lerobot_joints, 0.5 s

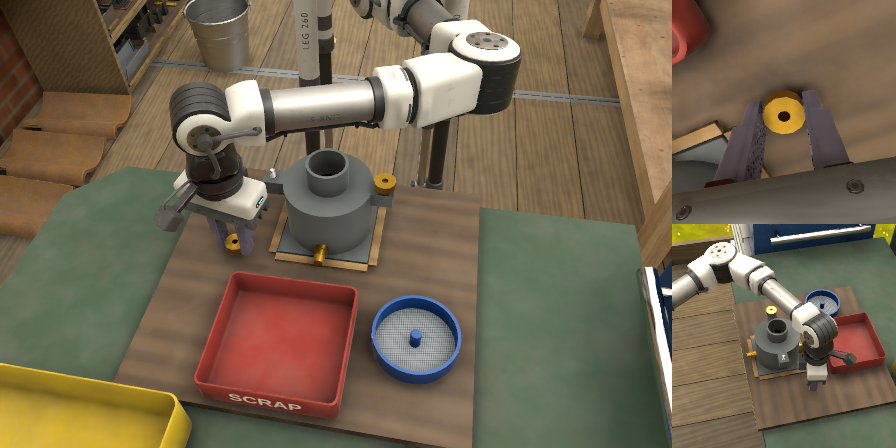R joints -28 97 84 98 82 95 -53, 720 -193 41, 0 0 -100, -31 -95 0, 28. Torso joints 500. Camera 1198 7 665, -64 -7 -77, -7 100 -3
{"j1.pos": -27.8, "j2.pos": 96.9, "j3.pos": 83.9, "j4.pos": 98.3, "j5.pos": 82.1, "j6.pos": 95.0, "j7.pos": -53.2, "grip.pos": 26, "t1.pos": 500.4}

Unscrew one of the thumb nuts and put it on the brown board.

{"j1.pos": -28.0, "j2.pos": 96.3, "j3.pos": 84.6, "j4.pos": 98.8, "j5.pos": 82.7, "j6.pos": 94.3, "j7.pos": -53.5, "grip.pos": 39, "t1.pos": 500.4}
